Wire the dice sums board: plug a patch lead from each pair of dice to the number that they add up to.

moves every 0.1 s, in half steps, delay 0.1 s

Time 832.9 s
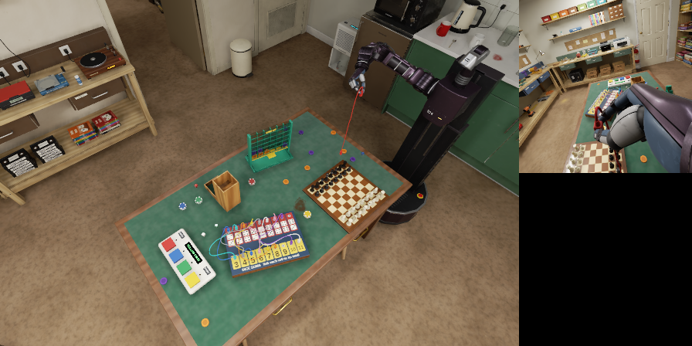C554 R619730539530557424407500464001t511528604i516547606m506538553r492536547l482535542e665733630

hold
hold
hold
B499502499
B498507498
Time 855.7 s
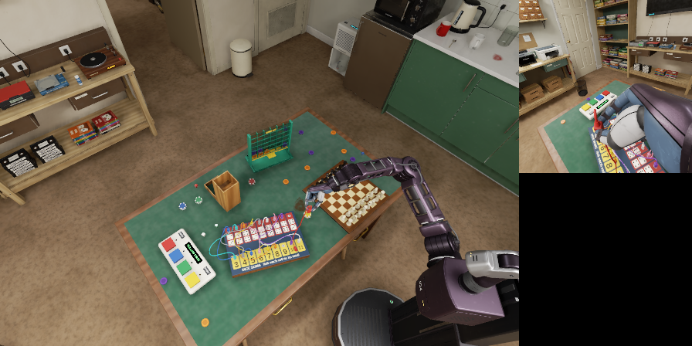C554 R547748388469568434409500542001t511528604i516547605m506538553r492536547l482535542e645736426

hold
hold
hold
hold
hold
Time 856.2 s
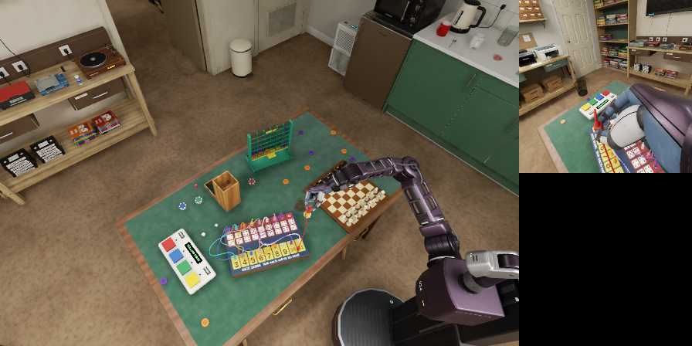C554 R547748388469568434409500542001t511528604i516547605m506538553r492536547l482535542e645736426

hold
hold
hold
hold
hold
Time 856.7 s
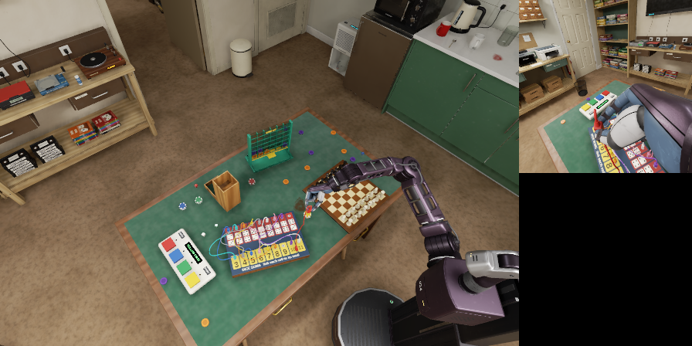C554 R547748388469568434409500542001t511528604i516547605m506538553r492536547l482535542e645736426

R474500488
R449500481
R427502474e436482463
R421502476e433486458
R424504479
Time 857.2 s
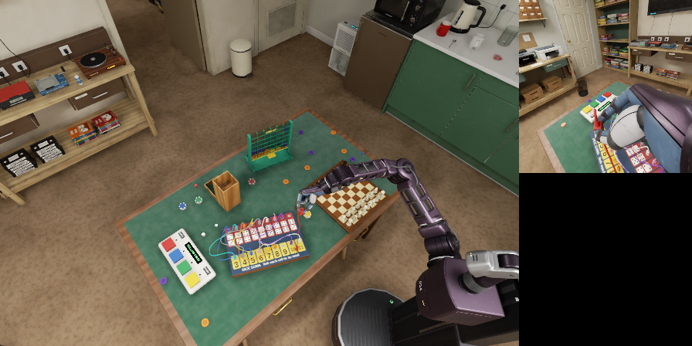C554 R537748385470568434409500541001t511528604i516547605m506538553r492536547l482535542e638734422

R429506482
R434508485
R434512485
R438522484500504500500
R443534482500508500500
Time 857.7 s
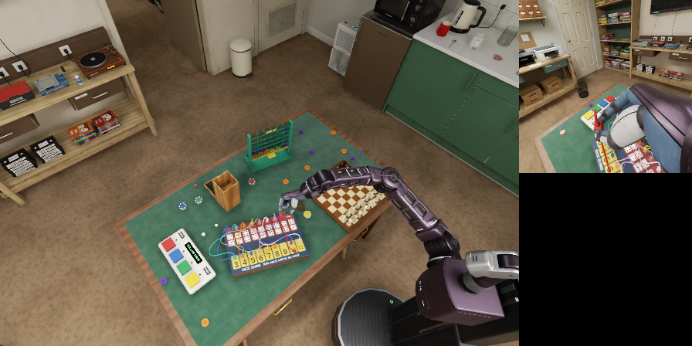C554 R520751381470568434409500541001t511528604i516547605m506538553r492536547l482535542e622735411

R460556482500516500500
R477576483499524502500
R491592488499528502500
R499594496498530501500
R509598512498534499500e502510508
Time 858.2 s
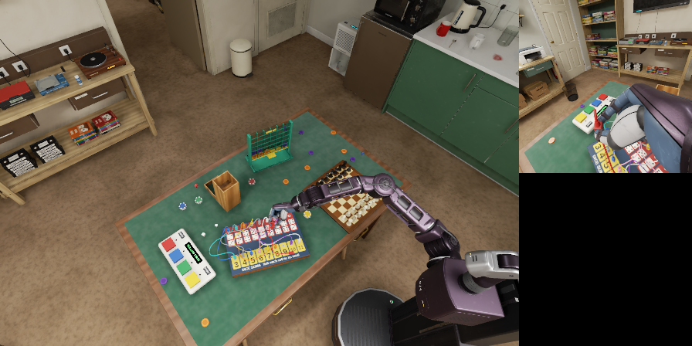C554 R512767378460568439417500555001t511528604i516547605m506538553r492536547l482535542e616737406

R520598528498538499500e509534527
R531594547498540499500e515552540
R536590559498542501500e521552540
R540588564498542501500
R537586562498542501500
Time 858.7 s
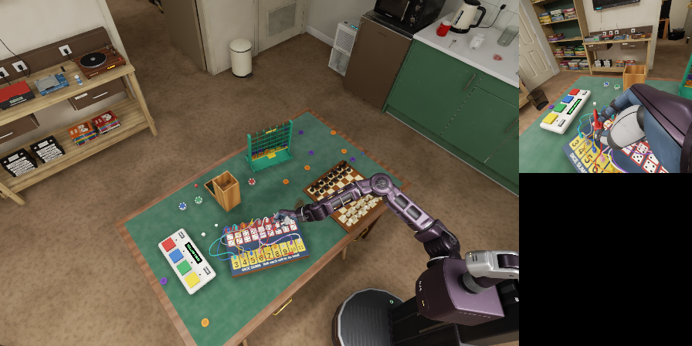C554 R517790388443567453438503578001t510528604i516546605m506538553r492536547l482535542e618744412

R538588564498542499500
R538588564498542499500
R540588564498542499500
R540588566498540501500
R539586568500536500500e506542507
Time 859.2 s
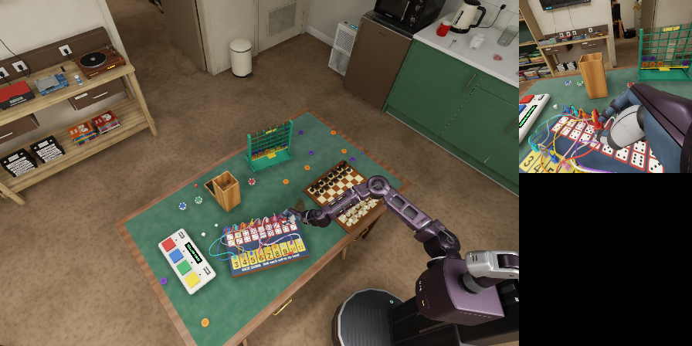C554 R526812405431567473468505594001t510528604i516546605m506538553r492536547l482535542e622757418

R540586572500534500500
R538580573499532498500
R538578573498530499500
R535570569500522500500
R531564562500516500500
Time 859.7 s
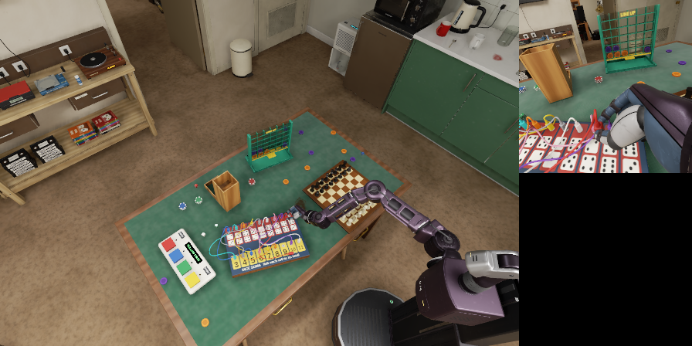C554 R534832423426567491494506600001t510528604i516546605m506538553r492536547l482535542e624767419

R526552551
R522544544
R519538538
R518534535
R512522522
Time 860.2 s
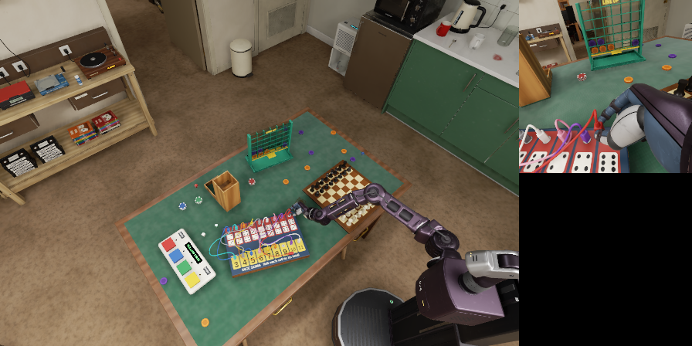C554 R540845436426567494498506600001t510528604i516546605m506538553r492536547l482535542e627776420

hold
hold
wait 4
R500496500
hold
hold
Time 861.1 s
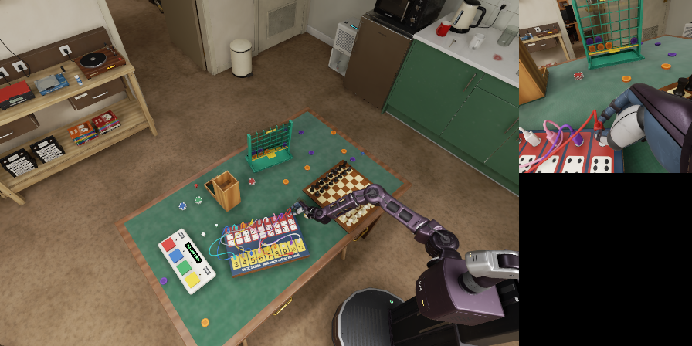C554 R540846437426567495498506600001t510528604i516546605m506538553r492536547l482535542e627776420

hold
Rt503512497i500487495
Rt503510497i499489496
Rt503508498i500491497
Rt503507498i501492497
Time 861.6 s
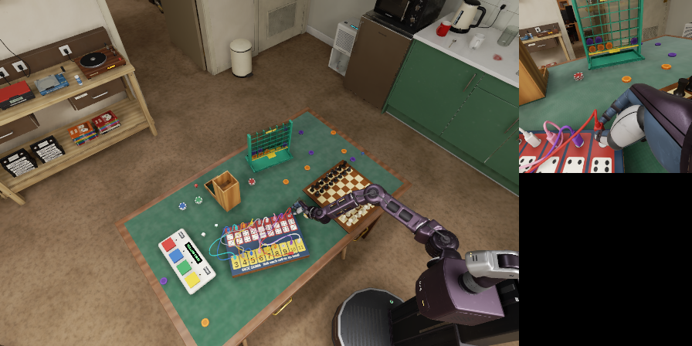C554 R540846437426567495498506600002t510527604i513547606m506538553r492536547l482535542e627776420

Ri501492497r500500501l500500501
Rt502506499i501493498m500500501
Ri501494498m500500502r500500502l500500502
Rt501506498r500499502
Rt500506498m500500502l501499501
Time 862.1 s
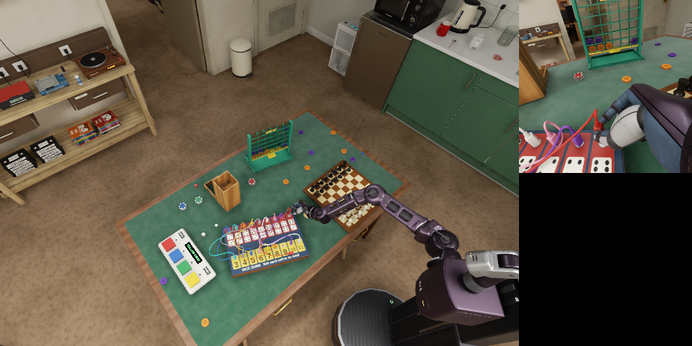C554 R540846437426567495498506600003t511526605i514547606m506537554r492536548l482535544e627776420

Ri501495498l501499501
Rr500500501
Rt501505499l500500501
Rm500499501
Rt501510498i501491497
